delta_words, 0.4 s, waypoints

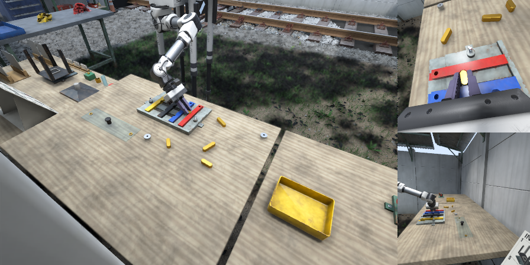R -54 578 753, 60 71 -38, -54 0 -84, 17. Base. Camera 615, 0 70 72, 100 0 0

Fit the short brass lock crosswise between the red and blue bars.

R down 2 open 15 B500500500
